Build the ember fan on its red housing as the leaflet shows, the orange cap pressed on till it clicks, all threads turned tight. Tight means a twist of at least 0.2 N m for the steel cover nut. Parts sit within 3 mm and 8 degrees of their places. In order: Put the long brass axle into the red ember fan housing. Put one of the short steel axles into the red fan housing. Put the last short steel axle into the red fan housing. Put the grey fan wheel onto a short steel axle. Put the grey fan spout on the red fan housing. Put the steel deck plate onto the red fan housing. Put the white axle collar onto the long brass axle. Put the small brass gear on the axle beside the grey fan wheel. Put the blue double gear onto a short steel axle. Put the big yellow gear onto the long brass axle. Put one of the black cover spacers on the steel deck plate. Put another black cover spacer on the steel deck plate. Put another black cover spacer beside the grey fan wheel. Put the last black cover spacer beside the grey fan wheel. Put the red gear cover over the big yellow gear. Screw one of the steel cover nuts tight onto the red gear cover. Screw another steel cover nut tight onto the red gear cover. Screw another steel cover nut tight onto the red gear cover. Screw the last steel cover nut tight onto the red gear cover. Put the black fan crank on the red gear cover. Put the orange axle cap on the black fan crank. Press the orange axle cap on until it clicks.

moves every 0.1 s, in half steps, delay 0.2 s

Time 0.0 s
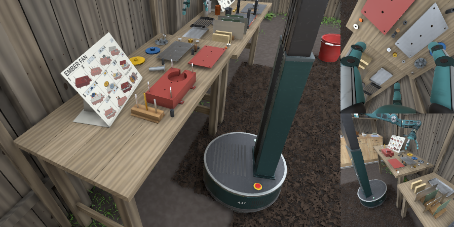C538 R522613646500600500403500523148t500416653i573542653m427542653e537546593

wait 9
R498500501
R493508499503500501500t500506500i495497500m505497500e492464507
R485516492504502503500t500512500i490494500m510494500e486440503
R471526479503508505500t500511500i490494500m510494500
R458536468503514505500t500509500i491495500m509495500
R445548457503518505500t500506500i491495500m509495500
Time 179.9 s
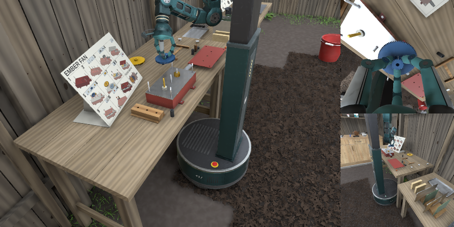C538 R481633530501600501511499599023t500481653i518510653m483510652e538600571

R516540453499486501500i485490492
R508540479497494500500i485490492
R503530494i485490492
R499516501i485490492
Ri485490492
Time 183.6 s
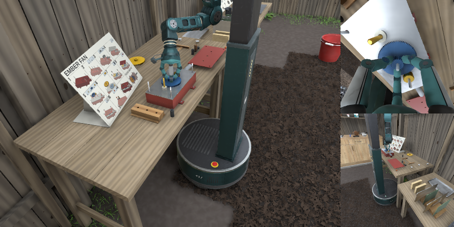C538 R486655516496600498497502600025t500480653i518511653m482510652e540600574

Rt500499500i501501500m499501500
Rt500498499i501501499m498501499
Rt500498499i502501499
Rt500494500i504502500m496503500
Rt500495500i503502500
R500500500t500497500m498501501
hold
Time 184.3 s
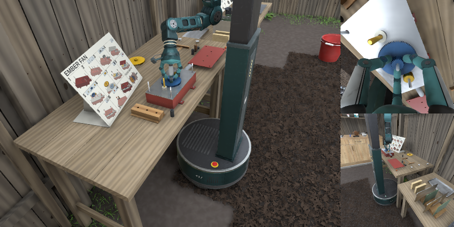C538 R485655516496600498497502600035t500474653i522513653m478513652e540600574

R500496500
R500486500
R500470500
R499450499
R496432504501502499500t500496500i503502500m496502500
R487424518501506499500
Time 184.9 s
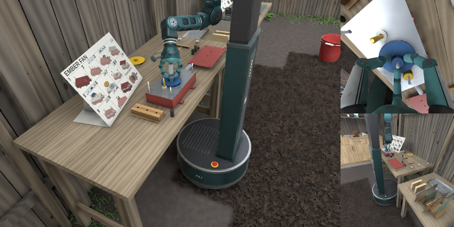C538 R486651516496600498497502600036t500474652i523513653m477513652e540600573

R472438540501514499500
R455476563500524497500
R446510583502532496500
R443528591502534496500
R441532593501532499500
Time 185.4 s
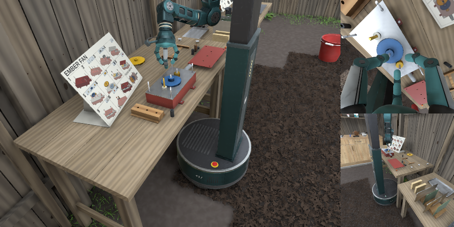C538 R478638526498600499511501599044t500470652i526515653m474515653e539600571

R440532591503530500500
R438530590503530500500
R437526588501530501500
R438526590501530501500
R438526590503530500500
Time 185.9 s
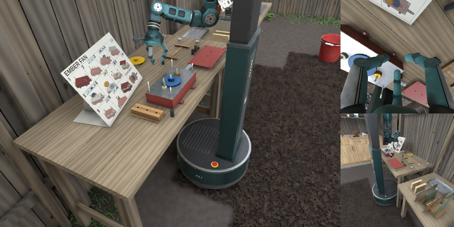C538 R463646551500600499539501592044t500470652i526515653m474515653e534600569

R440526591503528500500
R441526592501528499500
R443528594500530500500
R445528594501530501500
R447526593501530501500
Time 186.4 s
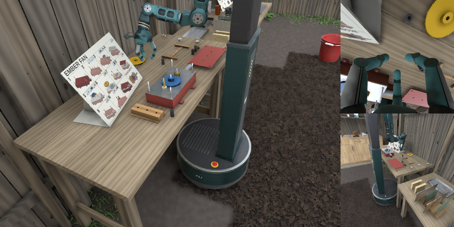C538 R447653575501600499562500579044t500470652i526515653m474515653e520599573

R445524591501528501500
R448520586501526501500
R456518573501524501500
R467514558501520501500
R477510540501512501500
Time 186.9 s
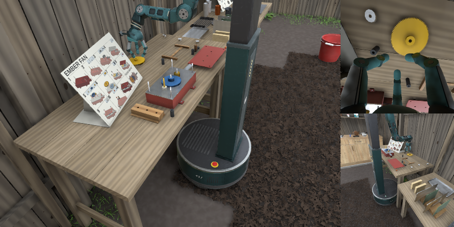C538 R433659599500600499580500560044t500470652i526515653m474515653e505594583

R486504524501506501500
hold
hold
R501500499
hold
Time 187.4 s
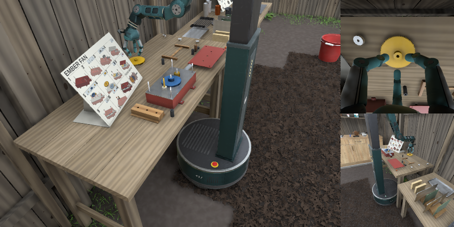C538 R429661606500600500585501553044t500470652i526515653m474515653e501592586

R500504500
R500512500501502499500
R500522500
R503536500
R501542501
